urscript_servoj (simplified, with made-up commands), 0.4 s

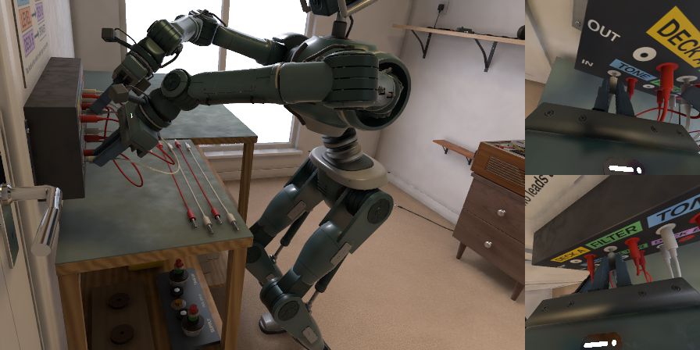R joints 105 3 -100 69 -112 58 -95, 640 84 220, 70 22 -68, -1 -95 -31, 12. L joints 107 42 -115 93 -112 39 -106, 640 178 151, 70 -23 -68, 0 -95 31, 12. Torso joints 316. Base. Camera 647 913 448, -40 -82 -41, -91 39 11
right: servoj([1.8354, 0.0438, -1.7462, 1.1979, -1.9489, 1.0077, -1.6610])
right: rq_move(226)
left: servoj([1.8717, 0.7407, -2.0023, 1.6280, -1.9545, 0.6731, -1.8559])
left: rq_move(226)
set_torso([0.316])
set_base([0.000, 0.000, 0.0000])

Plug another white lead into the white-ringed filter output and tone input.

right: servoj([1.8125, 0.0114, -1.7425, 1.0878, -1.9357, 0.9721, -1.7332])
right: rq_move(254)
left: servoj([1.8654, 0.6897, -2.0222, 1.5306, -1.9082, 0.6283, -1.9042])
left: rq_move(254)
set_torso([0.315])
